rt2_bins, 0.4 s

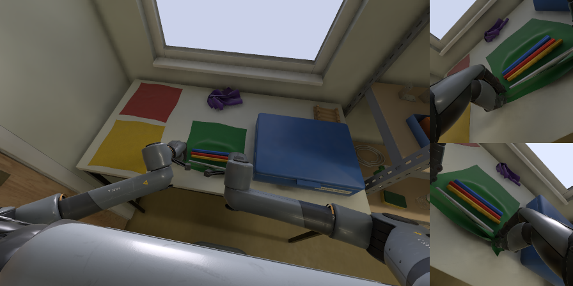R 436 -1 820, -4 0 -100, 100 -2 -4, 0, tips 15 38 125, 24 51 125, 6 51 125, -13 48 121. L 448 205 819, -4 0 -100, -100 2 4, 0, tips 16 -40 123, 24 -53 125, 6 -53 124, -13 -48 121. Base. Head 10 56. Camera 121 13 1477, 55 10 -83, 17 -99 0

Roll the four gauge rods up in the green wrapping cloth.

0 136 127 140 128 147 128 254 128 128 128 128 128 128 128 128 128 128 128 128 134 129 141 130 151 128 255 128 128 128 128 128 128 128 128 128 128 128 128 128 128 128 128 128
